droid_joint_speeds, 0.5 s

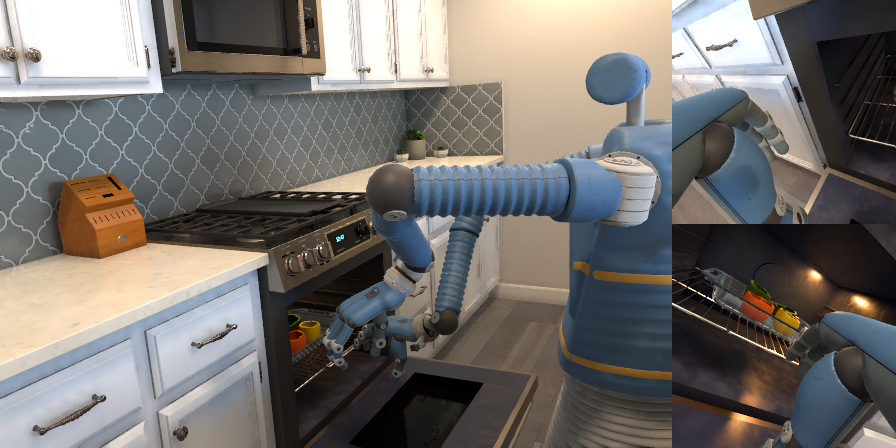R joints 80 -7 35 76 -153 -74 144, 753 -9 445, 42 -10 -90, 87 -23 43, 134, tips 26 2 198, 39 170 195, 7 153 199, -22 148 194. L joints 100 37 51 116 -136 -82 147, 661 288 624, 19 -5 -98, -64 -77 -8, 85, tips 26 -19 198, 37 -131 200, 7 -130 199, -22 -131 194. Torso joints 82. Camera -84 1539 1284, 52 -83 -20, -85 -51 -7

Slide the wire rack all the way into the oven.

[0.16, 0.08, 0.02, 0.69, -0.01, -0.46, 0.24, 0.22, 0.000, 0.000, 0.000, -0.003, -0.035, 0.007, 0.000, -0.002, 0.000, 0.000, 0.000, 0.000, 0.00, 0.00, 0.00, -0.01, 0.00, 0.00, 0.00, 0.44, 0.000, 0.000, 0.000, 0.000, 0.000, 0.000, 0.000, 0.000, 0.000, 0.000, 0.000, 0.000, 0.002]
